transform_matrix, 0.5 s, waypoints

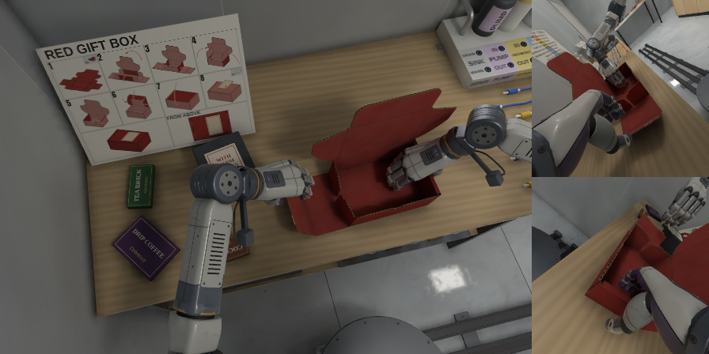R 508 -92 20, 0 -8 -100, -5 100 -8, 67, tips 15 6 125, 20 88 125, 4 87 125, -12 88 122, -27 90 109. L 505 220 112, 5 -21 -98, -4 98 -21, 34, tips 15 -22 124, 21 -71 125, 4 -71 125, -12 -72 121, -28 -74 109. Base. Camera 251 338 921, 36 -9 -93, -23 -97 0
right matrix: -0.999 -0.051 0.004 0.508 -0.052 0.996 -0.078 -0.092 0.000 -0.078 -0.997 0.020; gripper: 0.067; thumb: 0.015 0.006 0.125; index: 0.020 0.088 0.125; middle: 0.004 0.087 0.125; ring: -0.012 0.088 0.122; little: -0.027 0.090 0.109
left matrix: -0.998 -0.040 0.050 0.505 -0.049 0.977 -0.206 0.220 -0.041 -0.208 -0.977 0.112; gripper: 0.034; thumb: 0.015 -0.022 0.124; index: 0.021 -0.071 0.125; middle: 0.004 -0.071 0.125; ring: -0.012 -0.072 0.121; little: -0.028 -0.074 0.109
base: 0.000 0.000 0.000

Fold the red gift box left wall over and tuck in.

right matrix: -0.999 -0.045 0.000 0.508 -0.045 0.993 -0.106 -0.092 0.005 -0.105 -0.994 0.009; gripper: 0.072; index: 0.020 0.092 0.125; middle: 0.003 0.093 0.126
left matrix: -0.999 -0.042 0.019 0.507 -0.045 0.944 -0.327 0.240 -0.004 -0.327 -0.945 0.097; thumb: 0.015 -0.021 0.124; middle: 0.005 -0.071 0.125; ring: -0.012 -0.072 0.122; little: -0.028 -0.073 0.109
